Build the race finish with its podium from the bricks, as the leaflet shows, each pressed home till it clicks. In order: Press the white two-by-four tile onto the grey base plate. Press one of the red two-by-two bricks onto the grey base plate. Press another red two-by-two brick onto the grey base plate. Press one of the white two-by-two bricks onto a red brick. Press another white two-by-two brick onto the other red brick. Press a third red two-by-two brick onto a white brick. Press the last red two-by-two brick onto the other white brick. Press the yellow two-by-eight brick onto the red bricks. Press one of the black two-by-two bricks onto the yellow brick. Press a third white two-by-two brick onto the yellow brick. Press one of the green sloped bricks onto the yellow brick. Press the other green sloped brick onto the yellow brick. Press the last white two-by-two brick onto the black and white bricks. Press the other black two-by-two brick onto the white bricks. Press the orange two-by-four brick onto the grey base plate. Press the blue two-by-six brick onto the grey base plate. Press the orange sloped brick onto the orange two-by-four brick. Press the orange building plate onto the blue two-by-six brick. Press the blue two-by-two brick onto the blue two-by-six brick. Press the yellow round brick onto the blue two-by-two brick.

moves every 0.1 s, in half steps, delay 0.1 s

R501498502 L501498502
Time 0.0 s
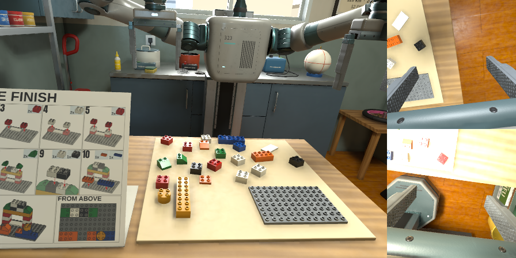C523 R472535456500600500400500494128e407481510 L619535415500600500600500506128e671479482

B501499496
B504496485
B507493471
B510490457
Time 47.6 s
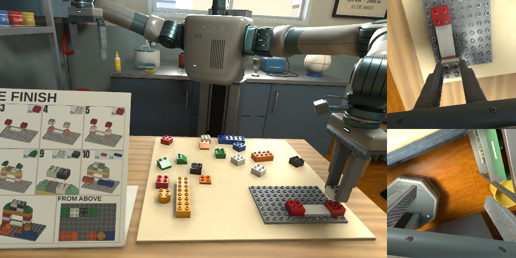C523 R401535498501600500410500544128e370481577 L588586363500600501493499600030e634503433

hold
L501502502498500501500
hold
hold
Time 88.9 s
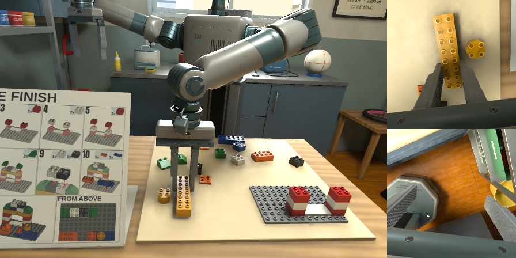C523 R401535499501600500410501544128e370481577 L500594376500600499400500495030e569500420

L568440490502536499500
L598446485503550501500
L626452480501566502500
L644456478501574502500
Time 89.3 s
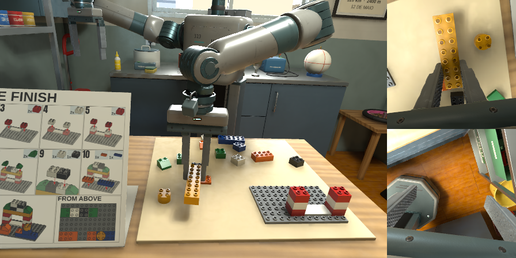C523 R400535499501600500410501544128e370481577 L509585375501600500401501511030e578495420

L656462475500580500500e624492513
L659466475500584500500e620494518
L662470476502586499500e614498523
L662476476502586499500
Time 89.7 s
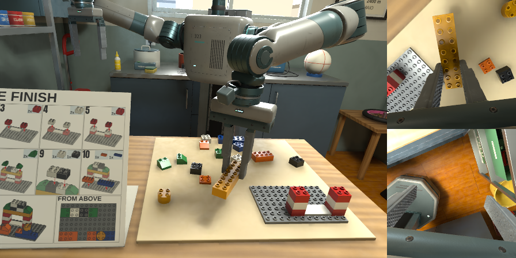C523 R401535499501600500410501544128e370481577 L532578371499600500414500552030e599493422

L655480476499582498500
L647484479499578498500
L634488480499570498500
L621492484502564499500
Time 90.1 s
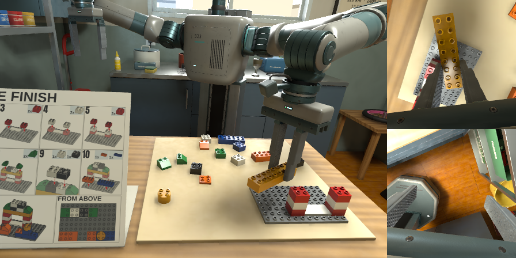C523 R401535499501600500410501544128e370481577 L558575367500600500447500585030e617494427

L605496485502556499500
L592502486500550500500
L576506488500540500500e532510515
L562512492499532498500e521506510
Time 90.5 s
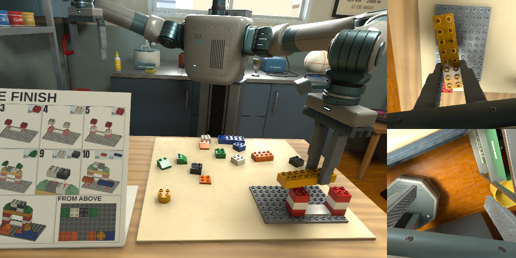C523 R401535499501600500410500544128e370481577 L576575364500600500477500597030e628497431

L540514495499522498500
L523516499
L510512501
hold
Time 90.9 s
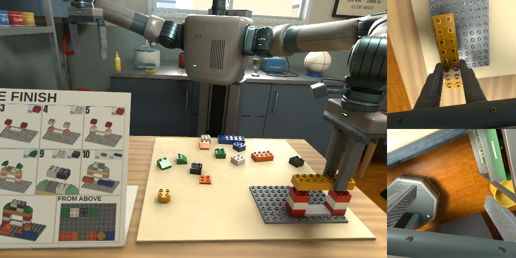C523 R401535499501600500410500544128e370481577 L584577362500600500492500600030e631498432

hold
hold
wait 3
L497496502
hold
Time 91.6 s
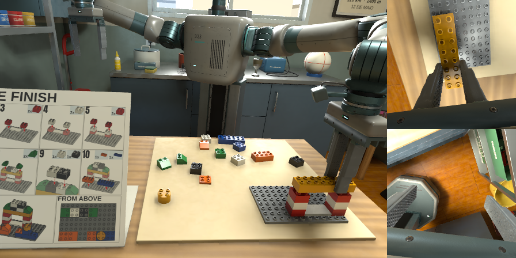C523 R401535498501600500410500544128e370481577 L584578362500600500492500600030e632498433

hold
hold
hold
L499500503
L498502501
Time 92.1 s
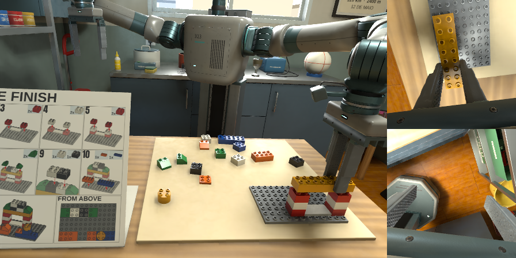C523 R401535498501600500410500544128e370481577 L584578362500600500492500600030e631498432

L501504502
L502506503
L504506502
L503506501
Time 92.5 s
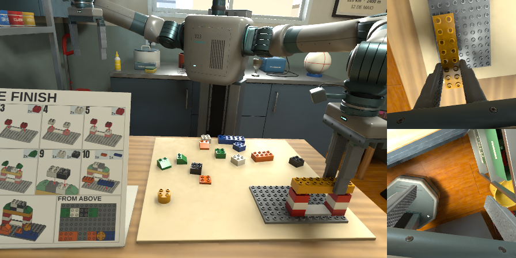C523 R401535498501600500410500544128e370481577 L584579362500600500492500600030e631498432

L503510501
L501518502500500500500
L501528502
L501534502
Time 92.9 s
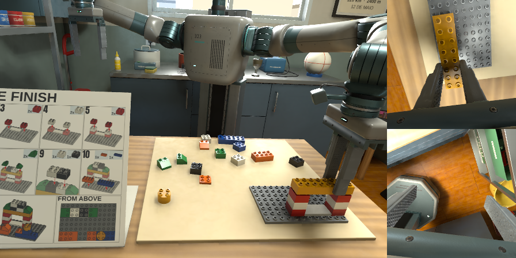C523 R401535499501600500410501544128e370481577 L584580362499600499493501600030e631499432

L501534502
L502528503
L502512503
L504496502
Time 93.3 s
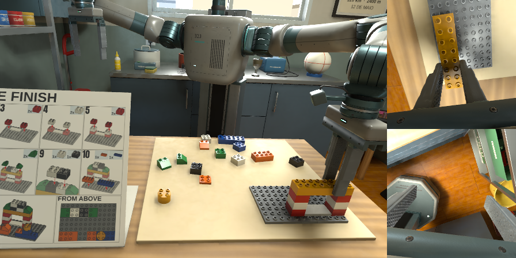C523 R401535499501600500410501544128e370481576 L584580362499600499493501600030e631500432

L502492503
hold
hold
hold
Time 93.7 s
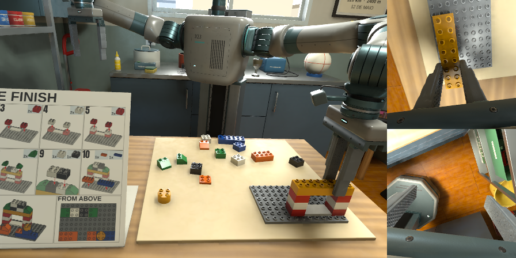C523 R401535498501600500410500544128e370481577 L584580362500600500493500600030e632499432

hold
hold
hold
L500508500
L501516502
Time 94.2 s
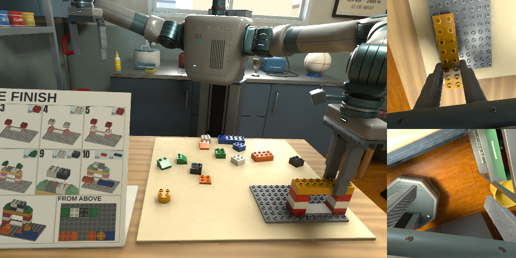C523 R401535498501600500410500544128e370481577 L584580362500600500493500600030e632499432

L501508502
L501500502500500500510
L501498502500500500509
hold
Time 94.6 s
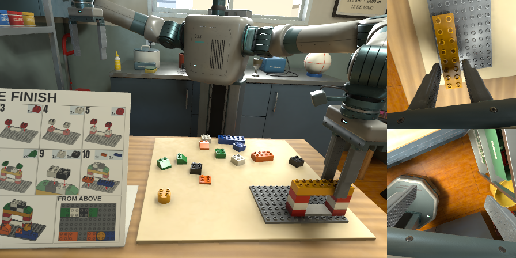C523 R401535499501600500410500544128e370481577 L584581362499600500493500600040e632500432

hold
L501492504
L499480503
L501466504500500500508
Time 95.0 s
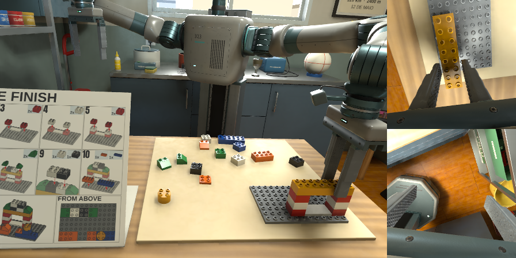C523 R401535499501600500410500544128e370481577 L584580362500600500493500600039e632500432

L502452518500496500500
L504448538500492500500
L508460569500486500500
L510478597500480500500e560488539
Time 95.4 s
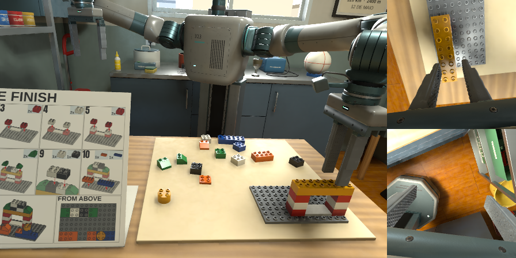C523 R401535498501600500410500544128e370481577 L584573366499600499490501600039e634497434

L511500618502476499500
L512514629502472499500
L511526635503472501500
L512532634501472502500
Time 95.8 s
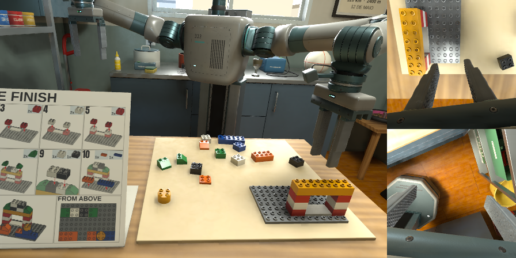C523 R401535499501600500410500544128e370481577 L586573384500600499477501597047e645497442

L511536628501474502500
L510538619503476501500
L508538605503478501500
L508538591503480501500
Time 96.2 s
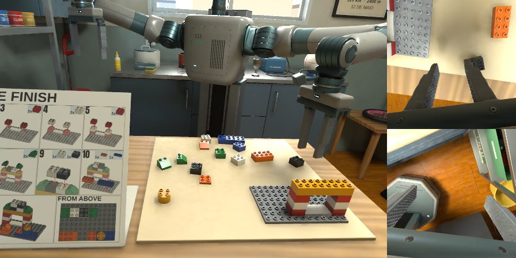C523 R401535499501600500410500544128e370481577 L587579403500600499463501593047e657502451

L506538573501484502500
L506536559501488502500
L503534541e506506508
L502530525502496499500
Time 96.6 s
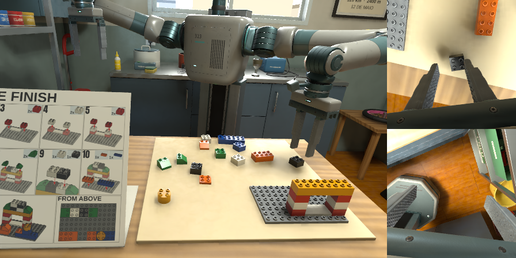C523 R401535499501600500410500544128e370481577 L588585415500600499455500589047e662506456

L501520512
hold
hold
hold
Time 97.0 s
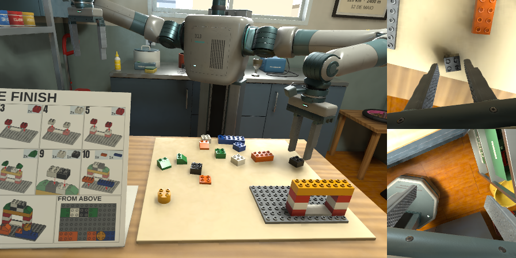C523 R401535498501600500410500544128e370481577 L588589417500600500454500589047e662506456

L499498503
hold
L499510503
L501530504
L502542506
L501540504
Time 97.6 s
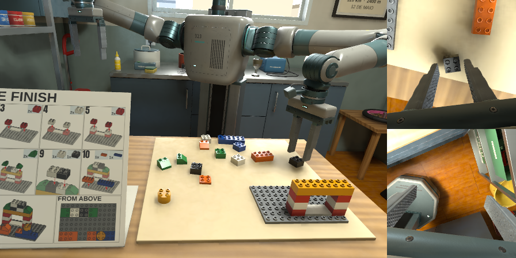C523 R401535499501600500410500544128e370481577 L588590417500600500454500589047e662506456

L499526503
L499514503
hold
hold
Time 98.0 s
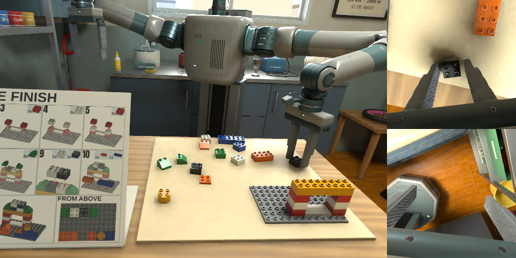C523 R401535498501600500410500544128e370481577 L588596417500600500454500589047e661508455

hold
L501498502500498500471
hold
hold
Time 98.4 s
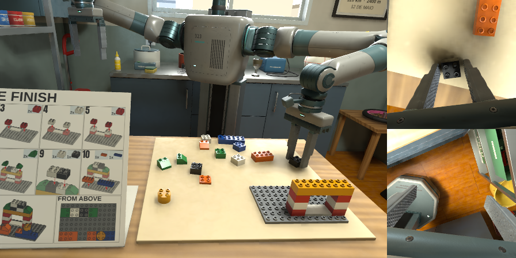C523 R401535499501600500410500544128e370481577 L588596417500600500454500589030e661508455

hold
L501496502
L501482497498502501500
L498466489498504501500
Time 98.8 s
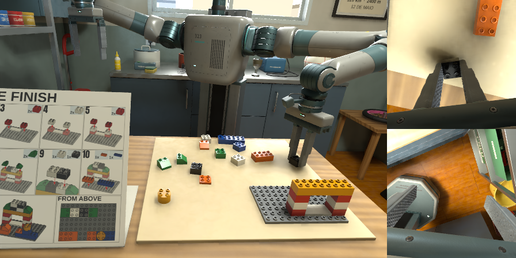C523 R401535498501600500410500544128e370481577 L588596417500600500454500589030e661508455

L496452472500508500500
L494442451500510500500
L490438427500516500500
L488434410500520500500e455466458
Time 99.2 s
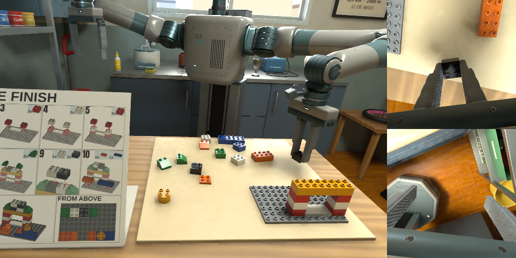C523 R401535499500600500410500544128e370481577 L588589412500600500457500591030e661506455

L485434395499522498500e445460450
L484434383499524498500e438460447
L484440379499526498500e429460444
L483444377498526501500
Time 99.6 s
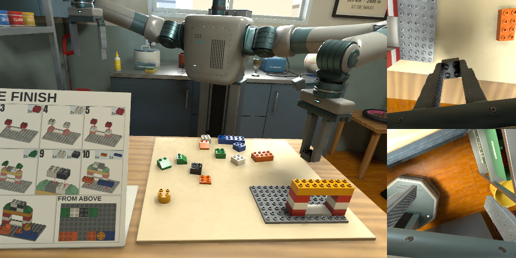C523 R401535498500600500410500544128e370481577 L586579395500600501469499595030e653501448

L484452383497526499500
L485460392497524499500
L488472402497522499500
L488482414497518499500
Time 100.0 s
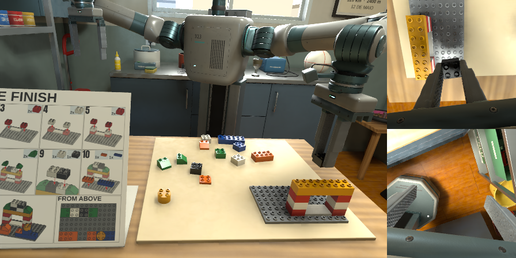C523 R401535498500600500410500544128e370481577 L583571376500600501483499599030e642496439

L491496429497516499500
L492506445497512499500
L497516466
L499518481498504501500
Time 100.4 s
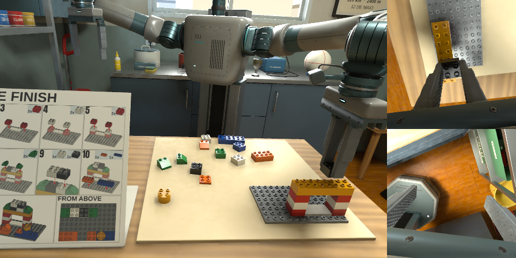C523 R401535498501600500410500544128e370481577 L581571364500600500491500600030e632495433

hold
hold
hold
hold
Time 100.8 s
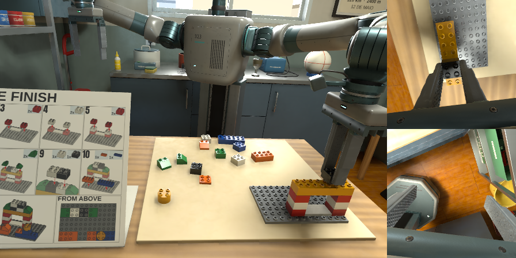C523 R401535499501600500410500544128e370481577 L581573362499600500493500600030e631497432

L498502501
L496504501
L498506501502502499500
L499506503
L503504501
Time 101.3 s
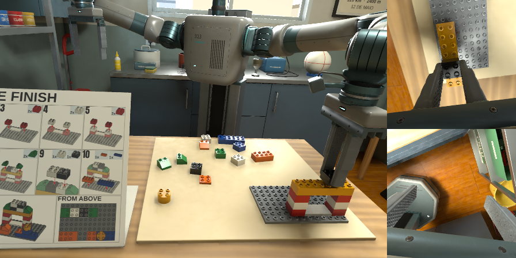C523 R401535498501600500410500544128e370481577 L581574362500600500493500600030e630497432

L503504501
L503510501
L501516502e493500497
L501522502
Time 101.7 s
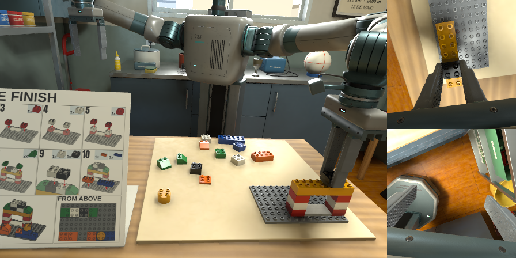C523 R401535499501600500410500544128e370481577 L581575362500600501493499600030e630497432

L501528502
L501524502500500500500
L501522502
L501508502
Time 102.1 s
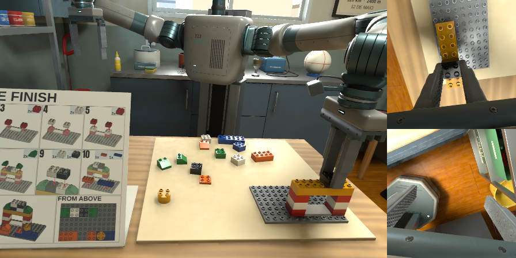C523 R401535499501600500410501544128e370481577 L581575362500600500493500600030e629497431

L502496503
L502494503
hold
L501492502
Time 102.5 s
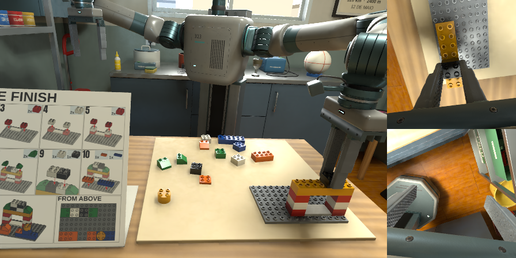C523 R401535498501600500410500544128e370481577 L581575362500600500493500600030e630497432

hold
hold
L499496503
hold
hold
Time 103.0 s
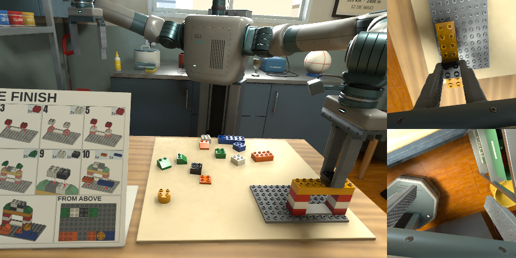C523 R401535498501600500410500544128e370481577 L581575362500600500493500600030e630497432

L501508502
L501514502
L501508502
L501500502500500500510
L501498502500500500509
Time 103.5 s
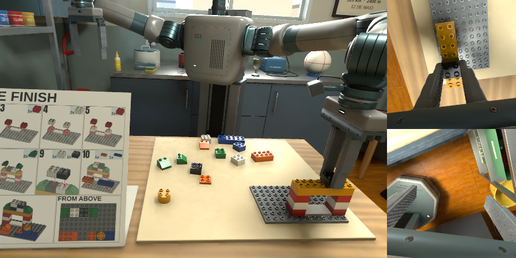C523 R401535499501600500410500544128e370481577 L581575362500600500493500600030e630497432

hold
hold
L501492504
L501478504
